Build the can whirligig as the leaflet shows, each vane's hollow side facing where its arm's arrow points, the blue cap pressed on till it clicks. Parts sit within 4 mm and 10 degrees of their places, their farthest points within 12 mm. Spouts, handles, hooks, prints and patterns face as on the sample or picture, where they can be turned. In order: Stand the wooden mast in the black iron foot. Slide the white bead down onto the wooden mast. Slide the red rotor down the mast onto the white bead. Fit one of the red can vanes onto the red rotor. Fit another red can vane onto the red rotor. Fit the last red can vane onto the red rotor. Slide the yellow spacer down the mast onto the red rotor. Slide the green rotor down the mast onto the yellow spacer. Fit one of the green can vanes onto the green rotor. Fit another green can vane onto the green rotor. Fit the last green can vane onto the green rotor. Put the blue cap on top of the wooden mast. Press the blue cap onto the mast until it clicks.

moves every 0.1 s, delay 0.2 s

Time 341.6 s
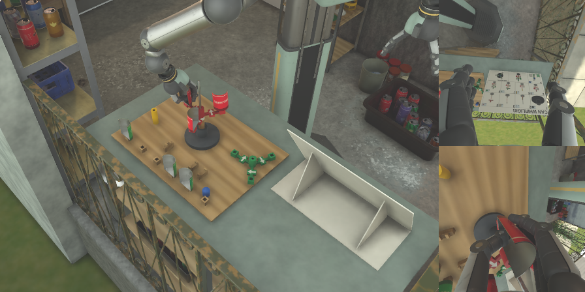C548 R473765550535589528564455562000t500497642i523503645m500511649r477502645e505653516 L640693510501600500570500428126t500576645i523426647m500426647r477426647e688603565

hold
hold
R501502501i500498499m500492497r500498499
R501503501t500501499i500499500m500497499r500499499
R501501500t500499500i500501500m500501500r500501500
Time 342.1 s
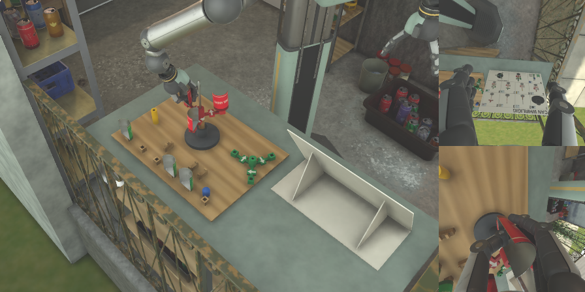C548 R474765550535589528565455562000t500497642i523503645m500511649r477502646e505653516 L640693510501600500570500428126t500576645i523426647m500426647r477426647e688603565

R502499500
R502496500t500498501i500501500r500502500
R501492500i500501500m500500499r500502500
R501488501t500496500i500503499m500502499r500504500
R500485502t500490501i500508500m500506499r500508501
R500476502t500484502i500512500m500507498r500512501
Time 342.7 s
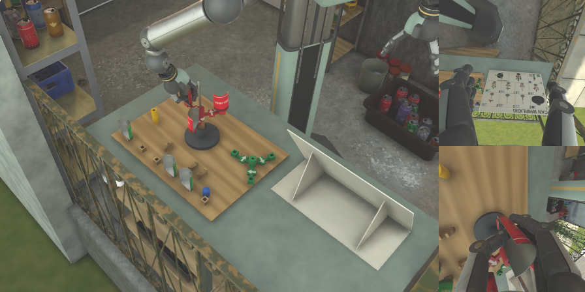C548 R474764550536589528564455562000t500496642i523505646m500513649r477504645e505652516 L639693510501600501570500428126t500576645i523426647m500426647r477426647e688603565

R499467502t500484502i500513501m500507498r500514501
R495462502500501501500t500485502i500513501m500508499r500514501e504478500
R489462503499502502500t500487501i500512501m500509500r500513500e498473505
R474473505496505505500t500487500i500512500m500510500r500512500e486480513
R460487507494508508500t500487500i500512500m500511500r500512500e477489519
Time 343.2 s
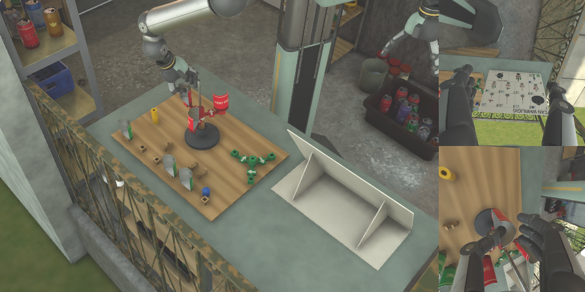C548 R473750550535590528565456561025t500479644i523520646m500522647r477519647e508644514 L640693510501600500570500428126t500576645i523426647m500426647r477426647e688603565

R455503507493510510500t500491500
R456516507493510511500t500495500
R463527507493510511500
R471535506493510512500
R480542505494510513500
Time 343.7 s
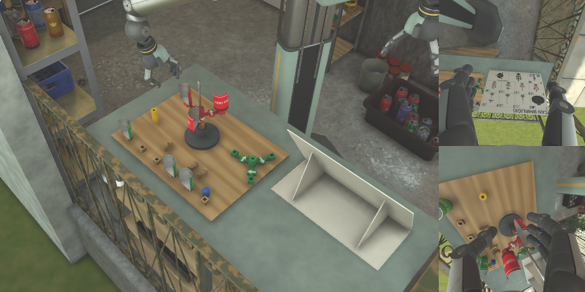C548 R452746552524596514579472554053t500464645i523535647m500535647r477534647e497640524 L639693510501600500570500428126t500576645i523426647m500426647r477426647e688602564

R488545504495510513500
R493544503496509511500
R495539502497507509500
R497528501498504506500
R500516501
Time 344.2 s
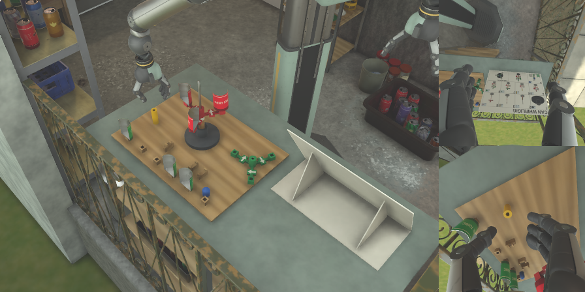C548 R442767554507600502591493542054t500464645i523535647m500535647r477535647e489647531 L640693510501600500570500428126t500576645i523426647m500426647r477426647e689603564

R501507501
hold
hold
hold
hold
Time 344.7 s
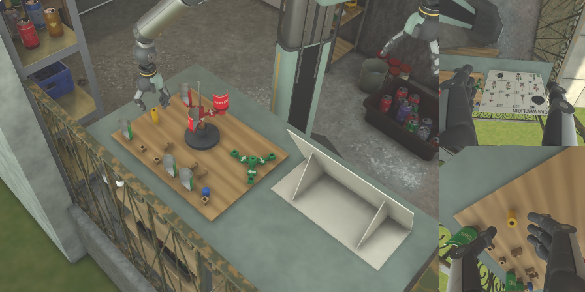C548 R440778554500600500593500537054t500463645i523535647m500535647r477535647e487650534 L640693510501600500570500428126t500576645i523426647m500426647r477426647e689602564

hold
hold
R500504502t500503500i500497500m500496500r500496500
R500509503t500507500i500493500m500493500r500493500
R500512503t500510500i500490500m500490500r500490500
R500512502t500512500i500489500m500489500r500489500
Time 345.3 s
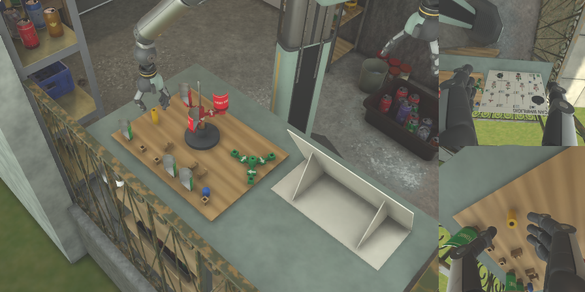C548 R440780554500600500593500537051t500465645i523534647m500533647r477533647e486650535 L640693510501600500570500428126t500576645i523426647m500426647r477426647e689602564

R500511502t500512500i500488500m500488500r500488500
R501508501t500506500i500496500m500496500r500496500
R501504501t500504499i500498499m500497499r500497499
Rt500501500i500498500m500498500r500498500
R501499501t500504500i500495500m500495500r500495500
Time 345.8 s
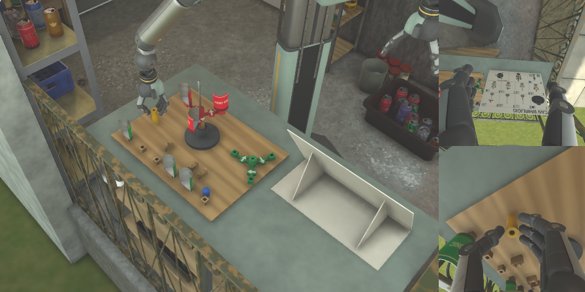C548 R440786555500600500593500537025t500478645i523521647m500520647r477520647e483653539 L640693510501600500570500428126t500576645i523426647m500426647r477426647e689603564

R501499501r500496500
Rt500502500i500499500m500499500r500499500
Rt500505498i500499499m500497498r500498499
Rt500509497i500497499m500495498r500496499
Ri500497499
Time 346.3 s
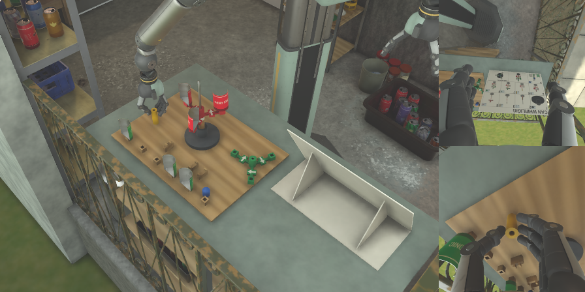C548 R440786555500600500593500537020t500480645i523517646m500518647r477516647e483653539 L640693510501600500570500428126t500576645i523426647m500426647r477426647e689603564

Rt500508497i500496499m500492498r500496499
hold
Rt500506498m500490497
Rt500504499
R501498501i500501500m500491497r500501500
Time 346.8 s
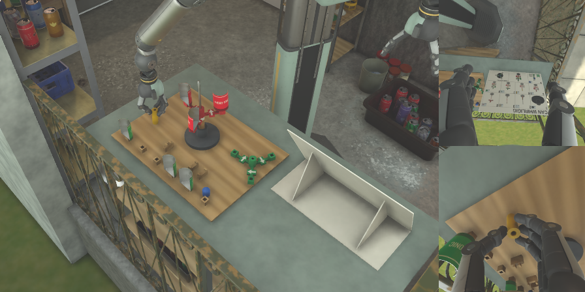C548 R440786555500600500593500537017t500484644i523513645m500519647r477511645e483653539 L640693510501600500570500428126t500576645i523426647m500426647r477426647e689603564

R501493501t500503499
R501486501m500493498
R503475500t500503499m500492498
R507464498
R512457496t500504499
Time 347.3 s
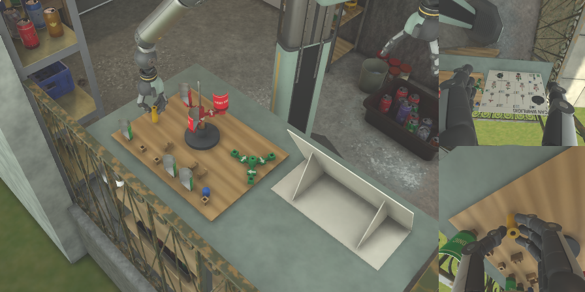C548 R440782554500600500593500537018t500483644i523513645m500519647r477512645e485652537 L640693510501600500570500428126t500576645i523426647m500426647r477426647e689603564

R516452494
R518453492
R519453492
R519453493
R518453494t500504499i500500501m500493498
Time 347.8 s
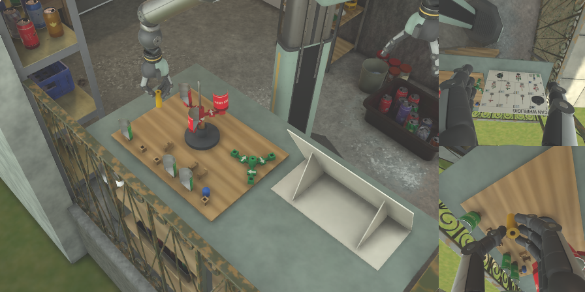C548 R447760551499600500593501537018t500483644i523513645m500518647r477512645e497641523 L640693510501600501570500428126t500576645i523426647m500426647r477426647e689603564

R519453494500500499500
R520454494
R521454493
R522454493500500499500t500503499m500494498
R525457492i500501500r500501501
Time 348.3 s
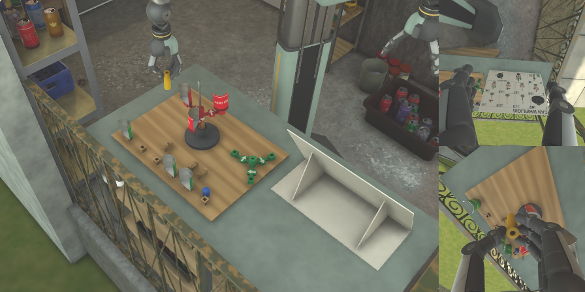C548 R457735547500600500593500537018t500482645i523514646m500518647r477512645e514628515 L640693510501600501570500428126t500576645i523426647m500426647r477426647e688602564

R528460490e537472498
R534468488e541468502
R538477487500500499500t500502499
R537494488
R531509489
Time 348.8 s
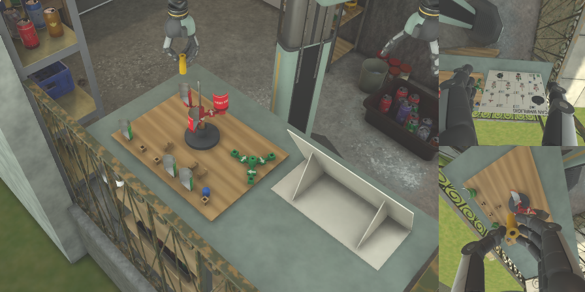C548 R474711540500600499593500537018t500482645i523514646m500518647r477513646e534613513 L640693510501600501570500428126t500576645i523426647m500426647r477426647e688603564

R517515494
R506513498t500504499m500494498
R500507501i500499500
Rt500505499
hold
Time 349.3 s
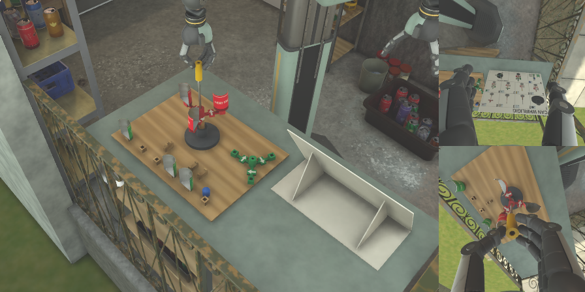C548 R485715535501600500593499537018t500482645i523515646m500518647r477513646e546613510 L640693509501600501570500428126t500576645i523426647m500426647r477426647e688602564

R502498502t500504499
Rt500503499i500501500
Rm500495499
Rt500502500
hold
